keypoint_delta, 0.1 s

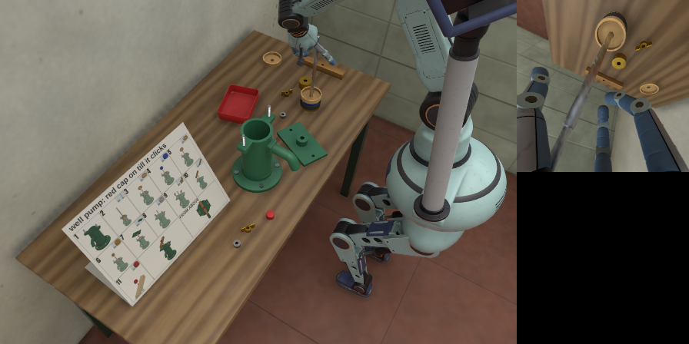R 165 958 1207, 30 86 41, -79 -1 61, 62, tips 0 -90 144, 10 6 147, -13 8 147. Base. Camera 1897, 0 80 60, 100 0 0

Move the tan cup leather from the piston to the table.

R488551490494500508497501497t500500500i500500500m500500500
